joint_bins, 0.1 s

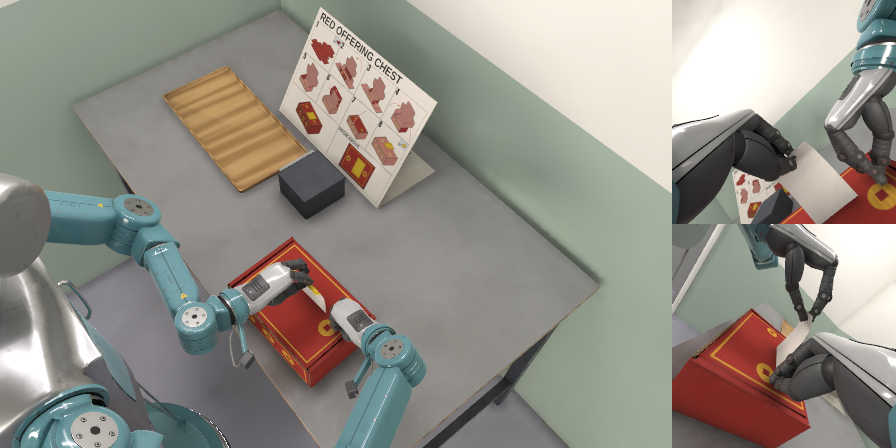R joints 60 50 -62 79 122 -59 -77, 515 -197 97, 5 34 -94, 13 93 34, 0, tips 14 47 122, 24 48 125, 4 49 124. L joints 60 -7 -89 95 -31 -101 83, 493 -118 191, 71 1 -71, -71 -1 -71, 0, tips 15 -40 124, 22 -51 125, 4 -51 125. Torso joints 293. Base. Camera 199 -578 1173, 36 44 -83, 77 -64 -1

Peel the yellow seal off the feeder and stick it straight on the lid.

128 128 128 128 128 128 128 1 128 128 128 128 128 128 128 128 128 126 128 126 127 126 128 130 0 128 128 128 128 128 128 128 128 128 128 128 128 128
